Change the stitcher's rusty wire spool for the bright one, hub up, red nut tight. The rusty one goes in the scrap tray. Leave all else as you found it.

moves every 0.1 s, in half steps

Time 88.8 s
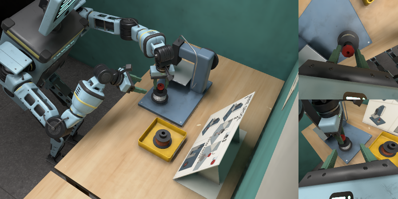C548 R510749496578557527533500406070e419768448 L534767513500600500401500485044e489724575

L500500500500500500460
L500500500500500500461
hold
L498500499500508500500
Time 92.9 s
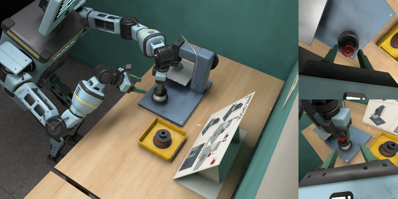C548 R510749496578557527533500406070e419768448 L534767513500600500484500401060e490723575

L499446502
L494438510494498494500
L489446522488498486500
L489460531485498479500
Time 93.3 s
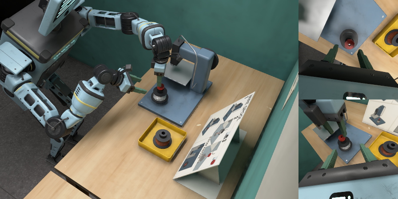C548 R510749496578557527533500406070e419768448 L532755515505600496484497401060e492718582

L486472531482496475500
L483480532479496473500
L481480535477496472500
L479480539477496472500
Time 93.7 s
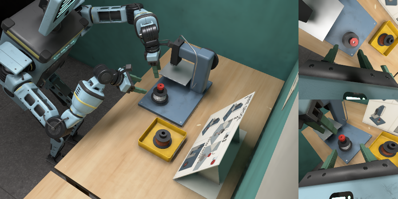C548 R510749496578557527533500406070e419768448 L529750522526595482485485402060e497718604

L479480539477498472500
L480484537476498474500
L482486534477498472500
L485486528477496472500
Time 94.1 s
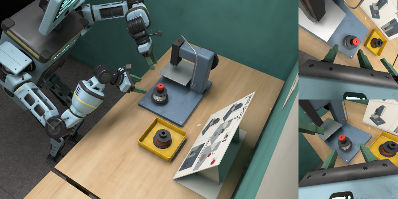C548 R510749496578557527533500406070e419768448 L525746530545583467483472406060e497720622

L487486522477496472500
L493488515479498473500
L498492508483498478500
L501496503489498487500
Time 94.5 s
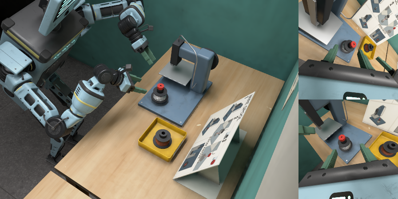C548 R510749496578557527533500406070e419768448 L523743534561566456478461410060e495723632

hold
hold
hold
hold
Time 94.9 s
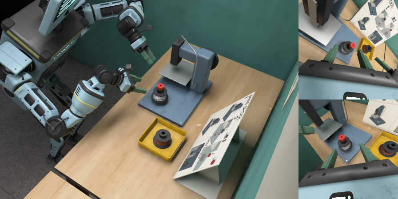C548 R510749496578557527533500406070e419768448 L523743534562564455478460411060e495723633

hold
hold
hold
hold
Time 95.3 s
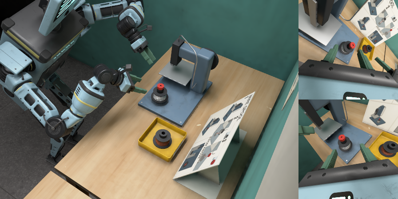C548 R510749496578557527533500406070e419768448 L523743534562564456478460411060e495723633

hold
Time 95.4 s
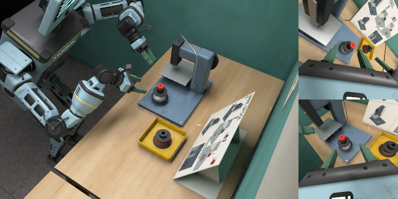C548 R510749496578557527533500406070e419768448 L523743534562564456478460411060e495723633

hold
hold
hold
hold
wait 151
done
